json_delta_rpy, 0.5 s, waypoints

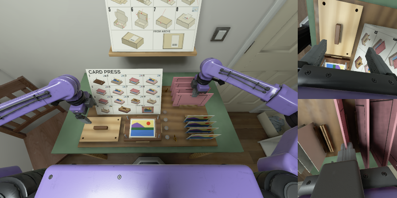R 506 -272 150, 0 0 -100, 100 1 0, 3. L 375 299 176, 0 0 -100, 100 0 0, 94. Base. Head 0 57. Camera 120 0 702, 54 0 -84, 0 -100 0

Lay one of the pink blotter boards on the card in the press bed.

{"right": {"position": {"x": -7.5, "y": 15.2, "z": 55.8}, "rotation": {"roll": 8.5, "pitch": 1.5, "yaw": -1.4}, "grip": 0.00}, "left": {"position": {"x": -0.2, "y": -0.1, "z": 0.1}}, "base": {"forward": -0.1, "left": 0.0, "turn_left": 0.0}}
